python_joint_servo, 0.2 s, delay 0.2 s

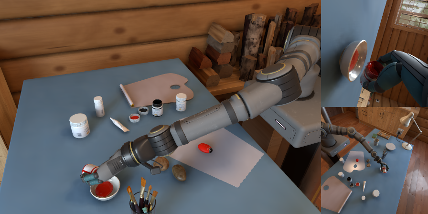R joints -42 91 -61 56 7 -2 3, 743 83 805, 53 -62 -57, 80 59 10, 31, tips 13 15 104, 18 59 105, 4 59 105. Torso joints 530. Camera 714 580 1346, -25 -78 -57, -95 31 0
arm.servo_j([-0.732, 1.583, -1.062, 0.980, 0.117, -0.034, 0.060])
arm.gripper.move(0.031)
arm.move_thumb(0.013, 0.015, 0.104)
arm.move_index(0.018, 0.059, 0.105)
arm.move_middle(0.004, 0.059, 0.105)
torso.move(0.530)

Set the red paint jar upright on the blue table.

arm.servo_j([-0.591, 1.426, -0.786, 0.921, 0.035, 0.076, -0.028])
arm.gripper.move(0.016)
arm.move_thumb(0.014, 0.033, 0.100)
arm.move_index(0.017, 0.047, 0.102)
arm.move_middle(0.004, 0.053, 0.103)
